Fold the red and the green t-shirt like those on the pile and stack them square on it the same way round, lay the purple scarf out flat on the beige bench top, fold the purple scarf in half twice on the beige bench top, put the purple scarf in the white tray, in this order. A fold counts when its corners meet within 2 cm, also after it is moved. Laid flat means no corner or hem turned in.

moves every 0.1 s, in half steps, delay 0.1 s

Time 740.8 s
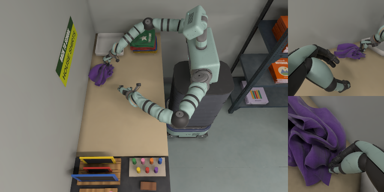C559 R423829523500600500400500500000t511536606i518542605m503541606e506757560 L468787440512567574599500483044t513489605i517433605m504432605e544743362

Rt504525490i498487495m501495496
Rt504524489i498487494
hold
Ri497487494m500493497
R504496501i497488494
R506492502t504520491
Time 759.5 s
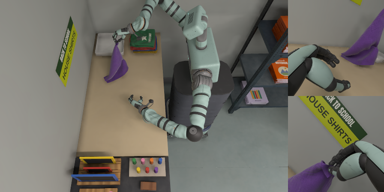C559 R453742501454588495412453489000t513535602i518545604m503545604e523715576 L484802431505543590599508491044t513489605i517433605m504432605e567769353

R518434479499504516500 L512512496506500500500
R516450484500502513500 L511510498506500500500
R511466491499502508500 L509504499504500501500
R505480498 L504500501
R502492501499500502500
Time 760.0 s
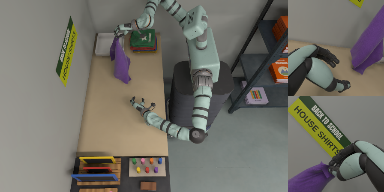C559 R457727496443582495418443493000t513535602i518545604m503545604e525708571 L487805429505538592599509491044t513489605i517433605m504432605e571777353

hold
R503498503
hold
hold
R503498503
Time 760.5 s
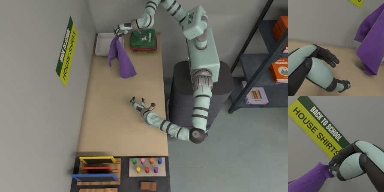C559 R457727495443582495418443493000t513535602i518545604m503545604e525708571 L487806429505538592599509491044t513489605i517433605m504432605e571777353

R502498505
hold
hold
hold
hold
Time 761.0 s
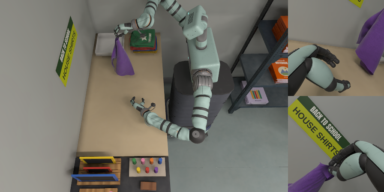C559 R457727496443582495418443493000t513535602i518545604m503545604e525708571 L487806429505538592599509491044t513489605i517433605m504432605e571777353

R506488502 L504488501e505512504
R508474503499500502500e496496501 L504474501e511514510
R508458503e494492500 L504460501e513502513
R508448503e494484498 L504450501499500502500e510492514
R505444504e495482496 L504442501e508484513
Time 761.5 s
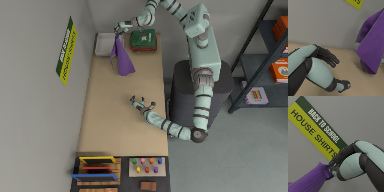C559 R458721496442582495419442493000t513535602i518545604m503545604e525706571 L487801429505538592599509491044t513489605i517433605m504432605e574778355

R501448503e498478495 L503446503e506480513
R499456502e499476496 L501458503e504480514
R501460503e501476496 L499458502e502478513
R501460503e501476496 L499458502e502478513
R501460503e499478496 L501460503e502478513
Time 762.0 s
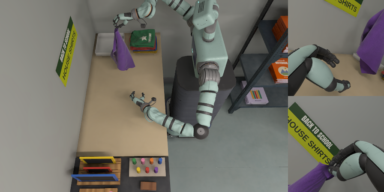C559 R458708496442582495419442493000t513535602i518545604m503545604e525699570 L487787429505538592599510491044t513489605i517433605m504432605e576772358

R501460503e498480495 L504458501e504476512
R499460502e498482495 L502460501e504476514
R499464502e496486494 L501464503e503480516
R499476502e493494496 L501474503501498498500e502486518
R499490504e491510497 Le502498513
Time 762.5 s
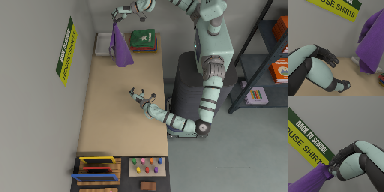C559 R458698496442582495419442493000t513535602i518545604m503545604e525693569 L487777429505538592599510491044t513489605i517433605m504432605e577766362

Re492514497
R501500503500500500500
hold
hold
hold
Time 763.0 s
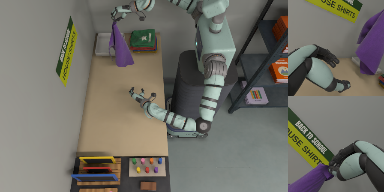C559 R457697496443582495419442493000t513535602i518545604m503545604e524695569 L487776429504538593599509492044t513489605i517433605m504432605e578765363

hold
hold
hold
R501496503
hold
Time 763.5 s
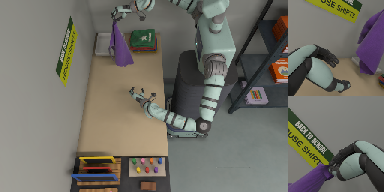C559 R457697496443582495419442493000t513535602i518545604m503545604e524695569 L487776429504538593599509492044t513489605i517433605m504432605e578765363

hold
hold
hold
hold
hold
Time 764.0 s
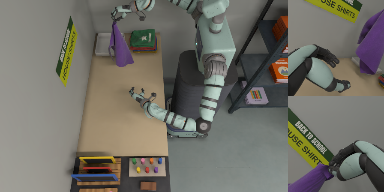C559 R457697496443582495419442493000t513535602i518545604m503545604e524695569 L487776429504538593599509492044t513489605i517433605m504432605e578765363

R508496503 L491492508503500499500t500496500i500504500m500504500
R515494501 L479488512507500498500t500495500i500505500m500505500
R519492500 L471484518511500498500m500505500
R521492501 L466482520514498496500i500501500m500501500
R523492500 L464482524514498496500t500490498i500506499m500503499
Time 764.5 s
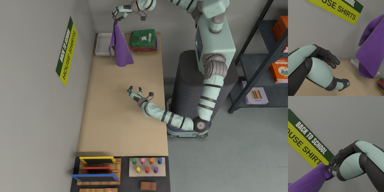C559 R460696495442582495419442493000t513535602i518545604m503545604e524694569 L482774432505531595599507492035t513485605i517437605m504437605e572767367

R523492500 L468482525513498498500t500499500i500501500m500501500
R522492499501500498500 L470482526514496496500t500493498i500505499m500504499
R522492499 L473484529514496496500t500503501i500498501m500500501
R521494501 L477486530516498497500
R519494500 L479488531516498497500m500499500
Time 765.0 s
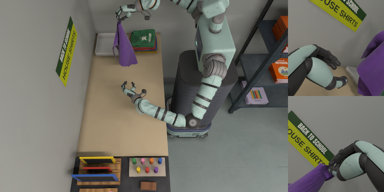C559 R464695495443582495418443493000t513535602i518545604m503545604e525692569 L473770438504519598600505495026t513479604i517441605m504440605e565770372

R519494500 L480488533513498498500
R519494500 L484488535511498498500
R519494500 L488488536511496498500
R517494499500498500500 L489490539511496498500
R517494499 L488490540511498498500
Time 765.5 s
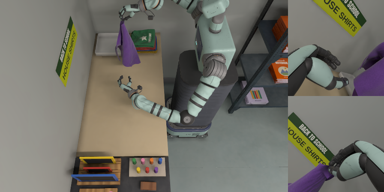C559 R469695494443582495418443493000t513535602i518545604m503545604e526691570 L467767447502506600600503498032t513483605i517438606m504439605e559774380

R516494501 L490490543511498498500
R515494501 L491492544511498498500
R515496499 L494492542511498499500
R513496498 L499494535509498499500
L502494526507498498500
